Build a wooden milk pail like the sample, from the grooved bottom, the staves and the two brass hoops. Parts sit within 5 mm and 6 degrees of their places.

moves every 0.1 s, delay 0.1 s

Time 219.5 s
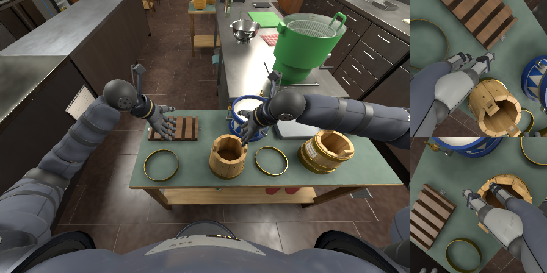C555 R519604336414545525550583524048t569588587i534646593m506655601r477648593l450624582e620560287 L480603339589544510545416469032t569412587i532370609m506361616r479369610l454389596e395599281 E500555

hold
hold
R499500500
hold
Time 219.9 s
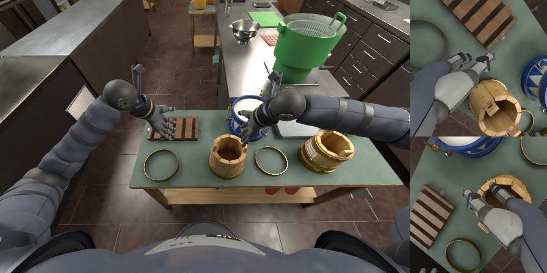C555 R519604336414545525550583524048t569588587i534646593m506655601r477648593l450624582e620560287 L480603339589544510545416469032t569412587i532370609m506361616r479369610l454389596e395599281 E500555

Ri500498502m499500500r500498503l501498502
R494501499i499490511m500491509r501489512l502492509 L495502499
R485503498500499500500i499489511m500490510r501488512l502491509 L488504497501499500500
R469507496i498488512m500492507r501490510l503490510 L475508495501498500500
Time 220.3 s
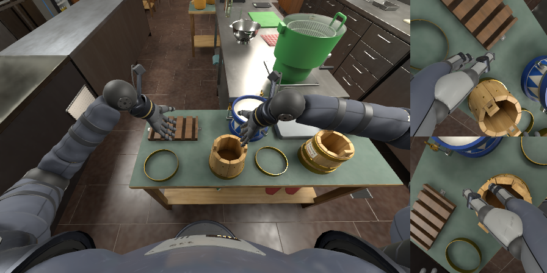C555 R517604336414544525550583524042t569588587i534640600m506649608r478642601l452619588e618561289 L478604339589544510545416469032t569412587i532370609m506361616r479369610l454389596e393599278 E500555

R453511495500499500500i499494505m500494504r501495505l502495505 L461511493
R441514493i500499501m500508491r500499501l501499502 L451514492
R435515493500499500500t499501500i500498502m500507493r500497502l500498502e444517537 L447515491500499500500
R434516492t498502499i499494504m500503496r500495503l501496503e439516533 L447517490
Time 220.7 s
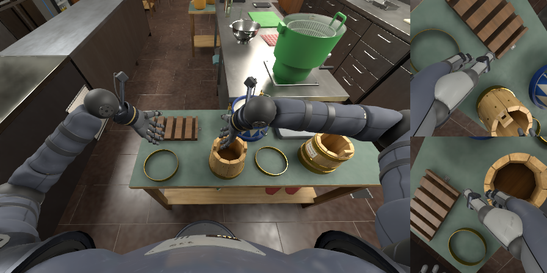C555 R496609334413544523549583525035t569588587i532633607m506643614r479635608l454613594e599568304 L462609336589544512546417469032t569412587i532370609m506361616r479369610l454389596e380594263 E500555

R435517492i499491506m500496502r501492506l502494504e437516527 L448518490
R440525492500499500500t499501500i499493505r501491507 L451525491500499500500
R446533493t498501500i499492505m500501498r501491506l501495503 L456533492
R458544495t502498501i501505496m500504496r500504497l498503498 L466544494
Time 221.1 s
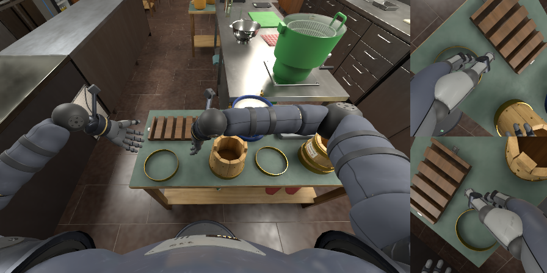C555 R469619331413545522549583525026t567590586i531624613m506638618r480626614l456607598e573576312 L440619332589544513546417470032t569412587i532370609m506361616r479369610l454389596e370585246 E500555

R471553497t502498500i501507495l498504497 L476553496
R485556499 L487555498
R496553499 L495552499
R501542500 L500541499
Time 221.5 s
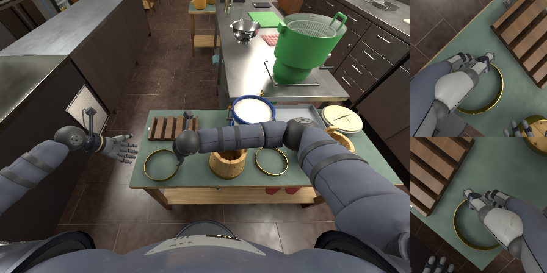C555 R458640329413545522549583525031t568588586i532630609m506638617r479631610l454610596e564589308 L431641330589544513546416470032t569412587i532370609m506361616r479369610l454389596e372591240 E500555

R502527500 L501526499
R502513500 L500513499
hold
L500500500
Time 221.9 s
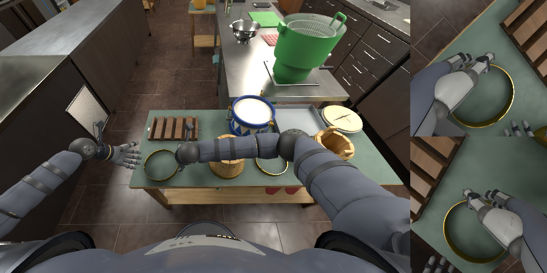C555 R458651329413544522549583526031t569588586i532630609m506638617r479631610l454610596e563593306 L431651330589544513546417470032t569412587i532370609m506361616r479369610l454389596e374594240 E500555

hold
hold
R500500500
R500502500 L500502500
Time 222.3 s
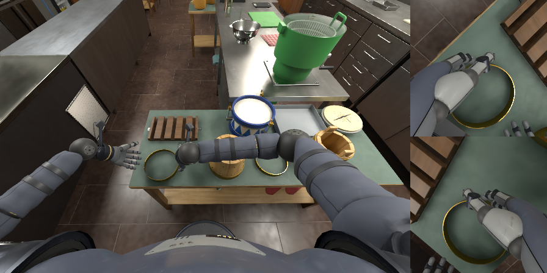C555 R458651329413545522549583525031t569588586i532630609m506638617r479631610l454610596e563593306 L431651330589544514546417470032t569412587i532370609m506361616r479369610l454389596e374594240 E500555

R501506500501499500500 L501506500
R501512500e499501499 L501511500500499500500
R501517500e497504497 L502516501
R499517501 L502518500
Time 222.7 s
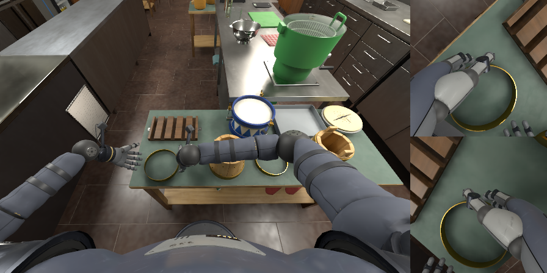C555 R458655329413544522549583527032t569588586i532630609m506638617r479631610l454610596e563594305 L431655330589544514546417470032t569412587i532370609m506361616r479369610l454389596e376597240 E500555

R498515500 L502515500
R496509500 L504510499
R493504500 L507504500
R491501500 L509500500
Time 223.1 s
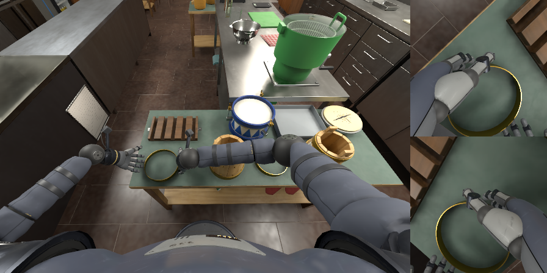C555 R456660330413544521549583527032t569588586i532630609m506638617r479631610l454610596e560596304 L433660330588544514547417470032t569412587i532370609m506361616r479369610l454389596e378600241 E500555

R492500500m500502498 L509500500m500499499
R493499500m499501498 L508499500
R494497500m499501498 L506498500
R496494500m499501498r500499501 L504495500m499503502r501504502
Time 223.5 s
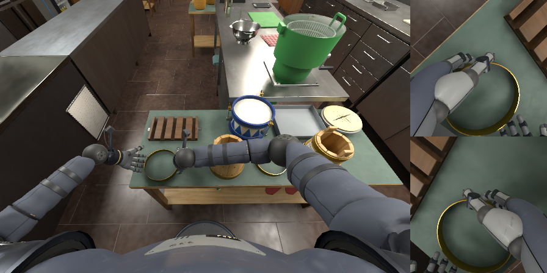C555 R454660330414546522550582526033t569588586i532630609m506641615r479633609l454610596e558596304 L435660330588546514548417470034t569412587i532370609m506357613r479365608l454389596e378600241 E500555

R497490500m499501497r500498502 L503491500m499504503r501505503
R497489499m499501496r500497502 L503490499m499505504r501506504
R498493499m499501496r500496503 L503493499r501506505
Rm499498499r501494504 Lm500505504
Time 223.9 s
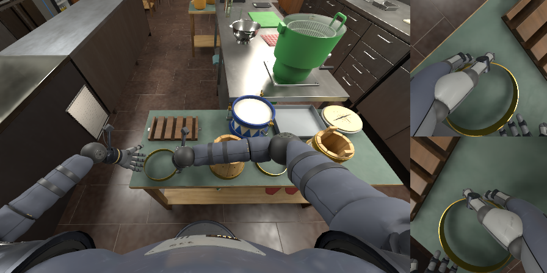C555 R454657329414546522550582526034t569588586i532630609m505644610r478635607l454610596e558595305 L435657330588546514548417470033t569412587i532370609m505359614r479367608l454389596e377599241 E500555

Rm500497501r501493505 Lm500505504
Rm500498503r502492506 L503499500500500499500m500505504r501505504
Rr502491507 L503499500r501506504
Rm500497504r502491507 Lr501506504
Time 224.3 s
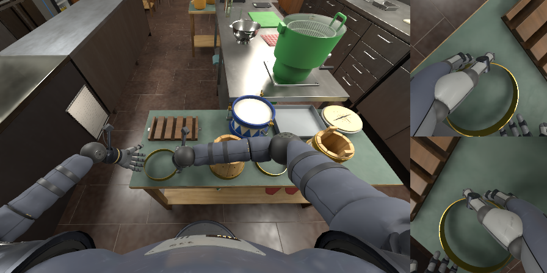C555 R454657329414546522550582526034t569588586i532630609m505643611r479635607l454610596e558595305 L435657330588546514548418470033t569412587i532370609m506360615r479368609l454389596e377599241 E500555

Rm500494506r502490508 Lm499505504r501506504
Rm501494506
Rm500494506r501490507
Rm500494505r501490507 Lm499506504r501506505
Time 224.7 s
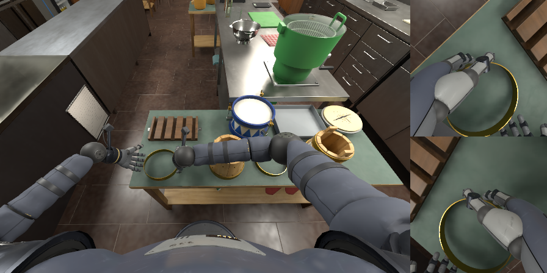C555 R455657330414546522551582526033t569588586i532630609m506641614r479633609l454610596e558595305 L435657330587546514549418470033t569412587i532370609m506359615r479368609l454389596e377599241 E500555

R496498499 L504500500
R496502499m500494504r501491506 L504503500
R496506499 L504507500m500506504
R496506499 L505507500
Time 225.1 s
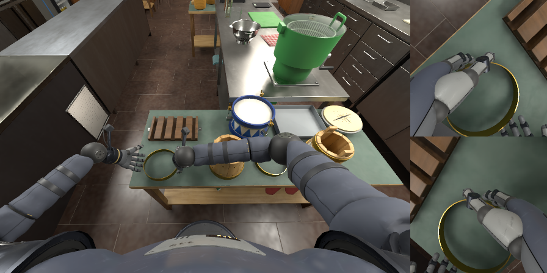C555 R455659330414546522551582526032t569588586i532630609m506639616r479631611l454610596e558596304 L434658330587547514549418470032t569412587i532370609m506360615r479368610l454389596e378599241 E500555

R495504499m499495503 L505506500m500506504r501507505
R494503499 L506503499
R493502499m498496503 L508501499m499507504
R492501499r501493504 L509501499r501508505
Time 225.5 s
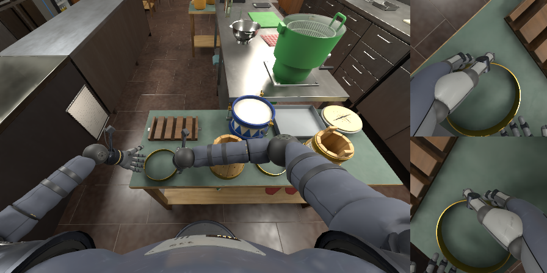C555 R454660330414547522552581526032t569588586i532630609m507639616r480630611l454610596e557596304 L434660331587547515550419470033t569412587i532370609m507360614r479367610l454389596e378600241 E500555

R491500499m497496503 L510501499m498507505
R491500500r500493504 L510501499
Rm496495503 Lm498508506r501510506
R493497499 L508498499
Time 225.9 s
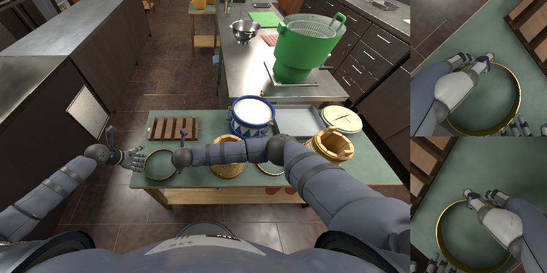C555 R454660330415548522553581526033t569588586i532630609m507640614r479631610l454610596e556596305 L435660331586548515551419470033t569412587i532370609m507359613r479367608l454389596e379601241 E500555

R493494499m496494504 L508495500m497510507r501511507
R493489499 L508489500
R493485499 L508486499m498510507r502511508
R493487498m498492506r502491507 L508490498
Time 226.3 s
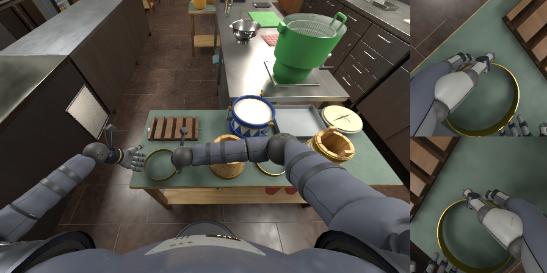C555 R454657330415548522552581526033t569588586i532630609m505642613r478633608l454610596e557595305 L435657330586548515550419470033t569412587i532370609m505359614r478367608l454389596e378599241 E500555

Rr503490508 Lm498511508r502512508
Rm498490507 Lr503512508
Rm499489508 L507499500
R493496499m499488508r504487509 L507498500r503512508
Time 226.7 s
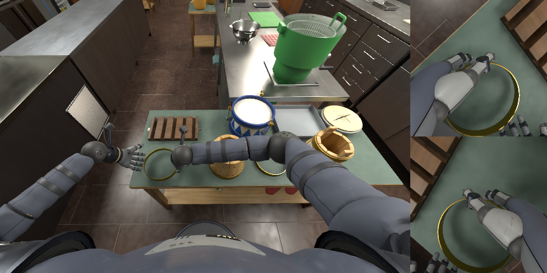C555 R454656330415548522552581526034t569588586i532630609m505643613r477634608l454610596e557594305 L435656330586548515550419470033t569412587i532370609m506360615r478368609l454389596e377599241 E500555

R493489499m499488509 L508491499m498511507
R493481499m499488509r504487509 L508483499
R492470499m499487509 L508473499r503512508
R492461499r504487509 L509464499
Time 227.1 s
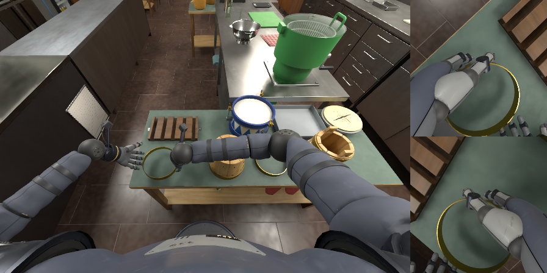C555 R454650330415548522553581526033t569588586i532630609m506641614r478633609l454610596e558592307 L435649331586548515551419470032t569412587i532370609m506360615r479368610l454389596e375596241 E500555

R492456498r504487508e503482510 L509459499
R492454499m498487508r504487508e502480510 L509457499
R493454499m498487508e503481509 L510456499
R496454499 L513456499r503513508
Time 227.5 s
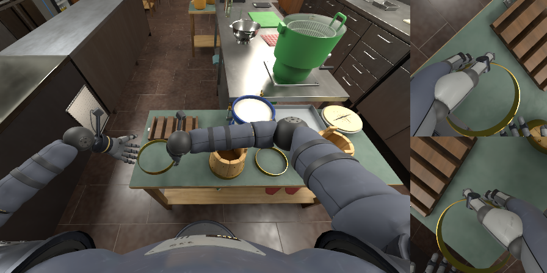C555 R454632330415548522553581526032t569588586i532630609m506640615r479631610l454610596e559582312 L435632331586549515551419470032t569412587i532370609m506360615r479368609l454389596e371588243 E500555

R501456499 L518458499m498511508
R507458500 L525460499
R516463500 L532465500m498512508
R523468500m497487508 L539471500r504514509
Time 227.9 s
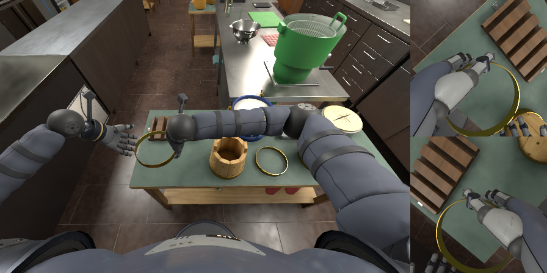C555 R461616330415549522553581526032t569588586i532630609m506640615r479631610l454610596e565574314 L442616331586549515551419470033t569412587i532370609m506360615r479368609l454389596e371586249 E500555

R528475501 L545477500
R531481501 L549483501
R534487501 L551489501m498512507r503514509
R535490501 L552493500
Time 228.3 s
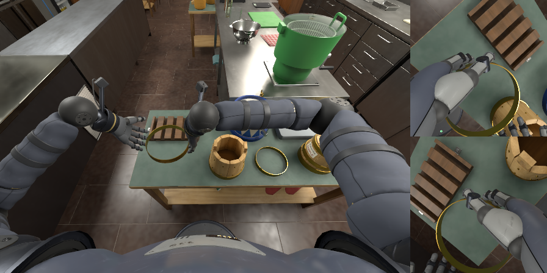C555 R476609331415549522553581526032t569588586i532630609m506640615r479631610l454610596e581569312 L457608332586549515551419470032t569412587i532370609m506360615r479368609l454389596e378593262 E500555

R535492501 L552494500m497512507
R534493500 L551494500r503515509
R534493501e542495478 L551495500
R535493501m496486508e541493475 L552495500m497512508
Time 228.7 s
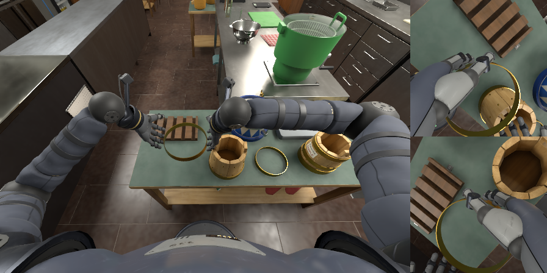C555 R494607332415549522553581526032t569588586i532630609m506640615r479631610l454610596e599566304 L475606333586549515551419471032t569412587i532370609m506361615r479368610l454389596e391600275 E500555

R535493501 L552494500
R534493501 L552494500m497512508r503515509
R534492501 L551494500
R534492500m496486509 L551494500
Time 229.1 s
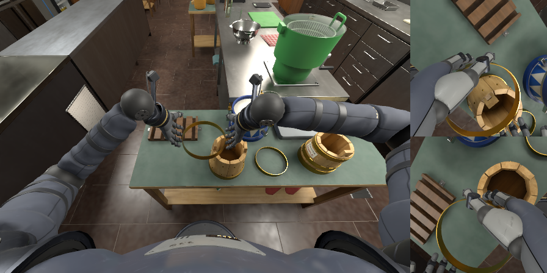C555 R512605332415549522553581525032t569588586i532630609m506640614r479631610l454610596e615563292 L493605334586549515551419470032t569412587i532370609m506360615r479368610l454389596e406603286 E500555

R534493500 L551494499m496513508e538504519
R534495501 L551495499r503516510e537503517
R531500501m497485510 L548501500
R525507501 L542508500
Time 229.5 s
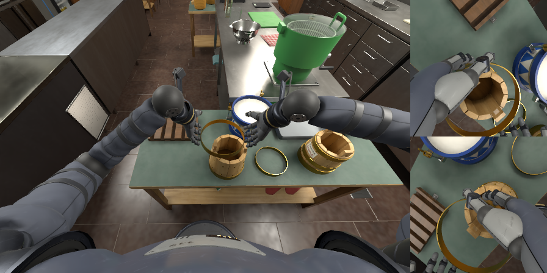C555 R530604333415549522553581526033t569588586i532630609m506640614r479632610l454610596e626559278 L511604334586549515551420470032t569412587i532370609m506361615r479369610l454389596e421603295 E500555

R513513500r504487508 L530513499
R501515499m497484510 L518515498
R493509499 L510509498
R490502499 Lm497512508
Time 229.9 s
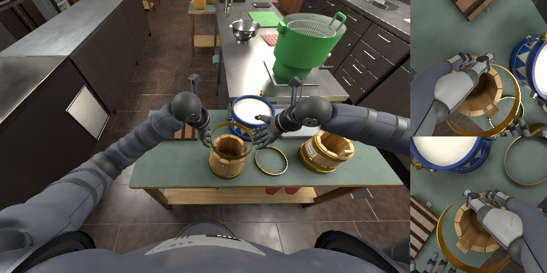C555 R536609334415549522553581526032t569588586i532630609m506640615r479631610l454610596e629560272 L517609335586549515551419471032t569412587i532370609m505361615r479369610l454389596e425605294 E500555

L508499498
hold
Rm497484510
hold
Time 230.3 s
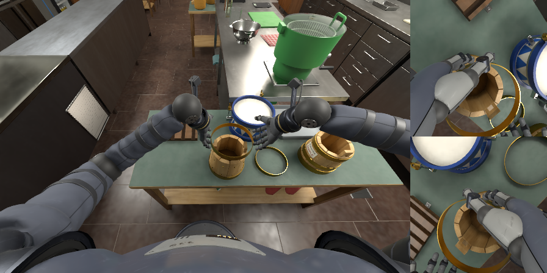C555 R536609334415549522553581526032t569588586i532630609m506640615r479631610l454610596e629560272 L517610335586549515551419471032t569412587i532370609m505361615r479369610l454389596e425605294 E500555

hold
R490504498 L507503497m497512507
R490512497501499506500m497484509 L508511496501501494500
R490521496502499506500m497484509 L508521496502501494500
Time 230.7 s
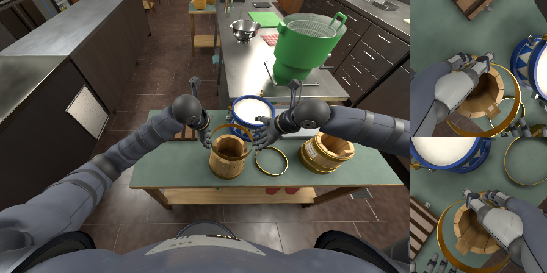C555 R536612333415549522553581526032t569588586i532630609m506640615r479631610l454610596e629561272 L517612334586549515551420470032t569412587i532370609m505361615r479369610l454389596e425606292 E500555

R490528496503499506500 L508528495502501495500r504516509
R489531496e497512501 L508531495e492513482
R490530497r504489507 L508530497501501494500e493512484
R490529498 L508529498e495512484
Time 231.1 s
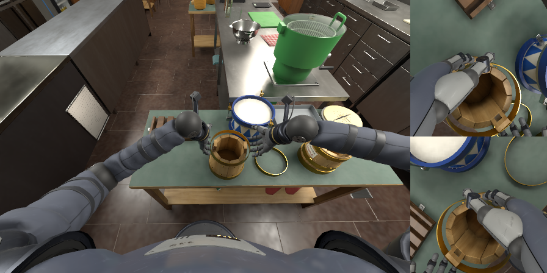C555 R536625333415548523553580528032t569588586i532630609m506639615r479631610l454610596e629566272 L517625334586549516551420468032t569412587i532370609m505361615r479369610l454389596e421611287 E500555

R490529499 L508529498
R490528499 L508528498
R490528498 L509528497
R490526498 L509526497r504515509
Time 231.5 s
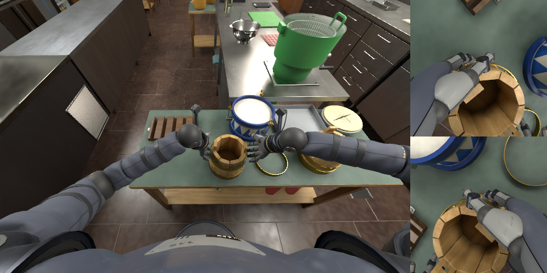C555 R536638333415548523553580528032t569588586i532630609m506639615r479631610l454610596e627571272 L517638334586549516551420468032t569412587i532370609m505361616r479370610l454389596e420614281 E500555

R489523499 L508524498
R489517499 L508518498m498510507r504514509
R489511499r504490507 L508512498
R490506499 L509507497r505514509e500502497
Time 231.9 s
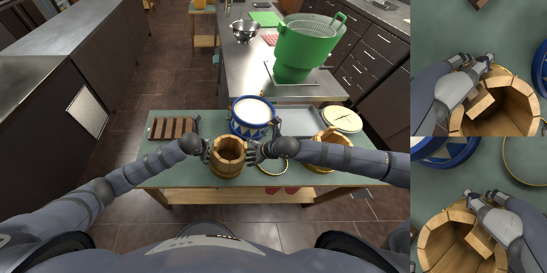C555 R536646333415548523553580528032t569588586i532630609m506639615r479630611l454610596e625575273 L517647334586549516551420468032t569412587i532370609m506361615r479369610l454389596e420617278 E500555

R490504498 L509504498e500501498
R490502499 L508502498
R490502499 L509501498r504515509
L509500498m497510507
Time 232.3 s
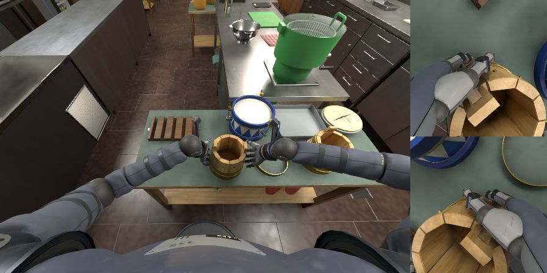C555 R536649333415548523553580528032t569588586i532630609m506639616r479630611l454610596e625576273 L517649334586548516551420468032t569412587i532370609m506361616r480369610l454389596e420617278 E500555

Rr504491506 Lm496510506
Rm496486509 Lr503514508
hold
Rr504492505 L509499498
R495499499m495486508 L503498498m496509505r502513508
R503498499m495487508r503493505 L495497498m495508505
